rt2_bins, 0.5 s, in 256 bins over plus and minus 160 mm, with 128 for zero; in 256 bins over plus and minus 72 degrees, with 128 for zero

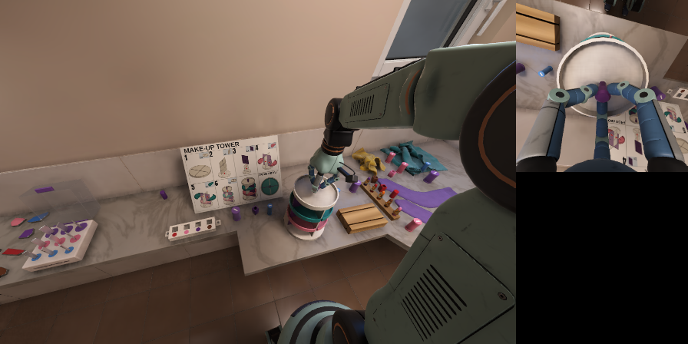R 377 -98 249, 1 1 -100, 30 95 1, 17, tips 0 -15 146, 15 9 146, -15 9 145. Base. Head -14 44. Camera 48 190 685, 70 -17 -70, -24 -97 0

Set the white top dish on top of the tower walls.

0 128 128 127 128 128 128 184 128 99 138 160 147 147 95 145 147 128 128 128 128 128
